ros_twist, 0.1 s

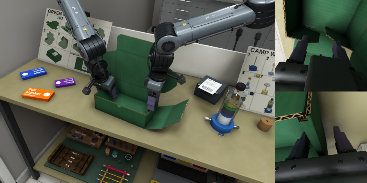R 363 -208 29, -36 8 -93, -21 -98 -1, 56. L 428 14 88, 1 0 -100, -99 16 -1, 59. Base. Camera 1032 44 599, -78 -13 -61, -23 97 8

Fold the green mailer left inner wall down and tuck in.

right_twist: {linear: {x: 0.000, y: 0.000, z: 0.000}, angular: {x: 0.00, y: 0.00, z: 0.00}}
right_gripper: {position: 0.056}
left_twist: {linear: {x: 0.000, y: 0.000, z: 0.000}, angular: {x: 0.00, y: 0.00, z: 0.00}}
left_gripper: {position: 0.060}
cmd_vel: {linear: {x: 0.000, y: 0.000}, angular: {z: 0.00}}
